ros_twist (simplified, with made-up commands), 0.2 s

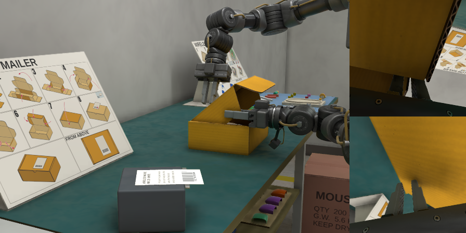R 547 -51 137, 1 47 -88, -100 2 0, 16. L 445 46 120, 100 -4 1, 4 100 0, 14. Base. Camera 86 1289 379, 39 -90 -20, -92 -39 -1

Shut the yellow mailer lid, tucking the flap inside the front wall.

right_twist: {linear: {x: -0.002, y: -0.002, z: 0.000}, angular: {x: 0.00, y: 0.00, z: 0.00}}
right_gripper: {position: 0.016}
left_twist: {linear: {x: -0.012, y: 0.002, z: 0.000}, angular: {x: 0.00, y: 0.02, z: -0.04}}
left_gripper: {position: 0.016}
cmd_vel: {linear: {x: 0.000, y: 0.000}, angular: {z: 0.00}}
